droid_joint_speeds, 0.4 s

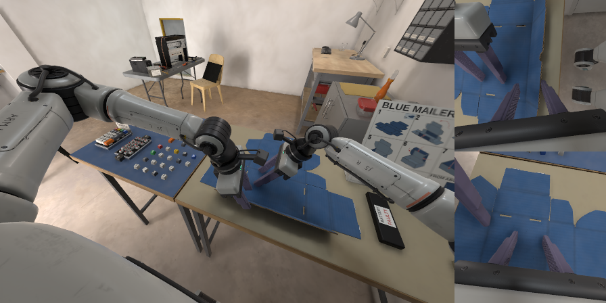R joints 73 14 -77 71 -91 69 -39, 531 62 19, 0 49 -87, 100 1 0, 59. L joints 100 43 -107 123 -98 59 5, 408 78 53, 19 -30 -94, -97 -23 -12, 51. Torso joints 319. Base. Camera 144 33 475, 68 29 -67, 40 -92 0

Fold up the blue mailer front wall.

[0.00, 0.00, 0.00, 0.00, 0.00, 0.00, 0.00, 0.53, -0.07, -0.01, 0.06, -0.28, 0.43, 0.01, -0.81, 0.61, 0.000, 0.000, 0.000, 0.000]
